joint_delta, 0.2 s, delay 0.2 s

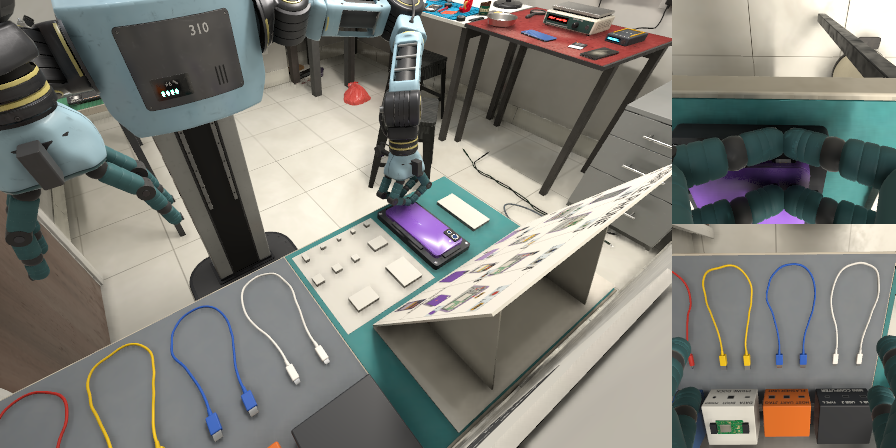R joints 122 46 -103 98 -67 98 141, 463 -198 1046, 0 0 -100, 0 100 0, 112, tips 19 -66 131, 19 66 131, -19 66 131, -19 -66 131. L joints 61 80 -83 122 -114 65 137, 414 316 775, 21 -2 -98, 0 100 -2, 0, tips 19 6 109, 19 -7 110, -19 -6 109, -19 7 109. Torso joints 623. Base. Camera 809 -123 1297, -59 37 -71, 56 83 -3

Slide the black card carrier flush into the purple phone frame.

R500499500499500500500500 L493492499499453482524501t500498498i500504497m500504498r500496498 B500500500
